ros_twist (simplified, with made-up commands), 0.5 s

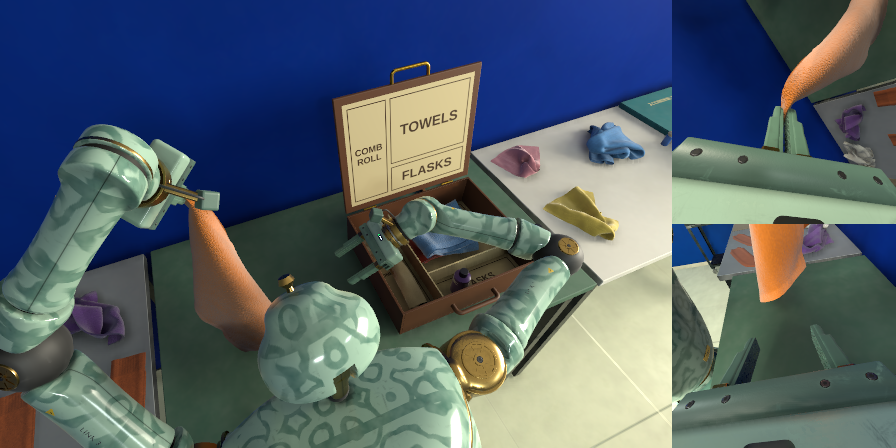R 450 -141 182, 6 86 -50, 99 -1 10, 68. L 477 131 506, 61 -14 -78, -45 74 -49, 4. Base. Camera -30 48 924, 62 -22 -75, -38 -92 -5

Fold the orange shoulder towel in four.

right_twist: {linear: {x: -0.008, y: 0.069, z: -0.028}, angular: {x: 0.14, y: 0.01, z: 0.02}}
right_gripper: {position: 0.076}
left_twist: {linear: {x: -0.021, y: -0.003, z: -0.007}, angular: {x: 0.27, y: -0.06, z: -0.34}}
left_gripper: {position: 0.003}
cmd_vel: {linear: {x: 0.000, y: 0.000}, angular: {z: 0.000}}
